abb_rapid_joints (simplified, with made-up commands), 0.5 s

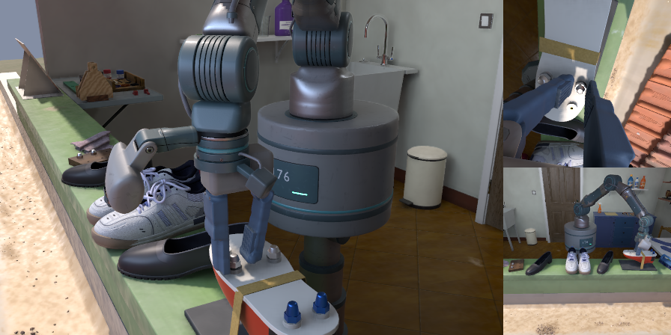R joints -20 48 83 0 49 138, 629 214 143, -1 -1 -100, 88 -47 -1, 23. Torso joints 327. Base. Camera 1060 598 470, -74 -59 -33, -62 79 -1
MoveAbsJ [-19.7,48.2,83.5,-0.2,48.8,138.1], v10, fine, tool0;
g_MoveTo 23.4;
Set_torso [326.9];
Set_base [0.0,0.0,0.0];

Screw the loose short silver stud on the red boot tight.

MoveAbsJ [-20.7,48.2,83.2,-0.2,48.6,72.2], v30, fine, tool0;
Set_base [0.3,0.0,0.0];
